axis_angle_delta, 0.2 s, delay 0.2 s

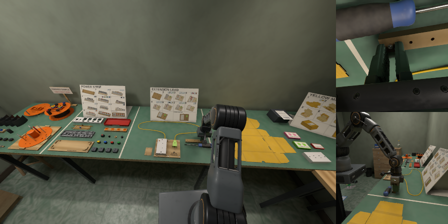R 526 -130 26, 0 0 -100, 11 99 0, 13. Base. Camera 24 162 745, 75 -4 -65, -6 -100 0

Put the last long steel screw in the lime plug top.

position: 0.0 0.0 -0.1; rotation: 0.99 -0.11 0.12 0.1; gripper: 0.0
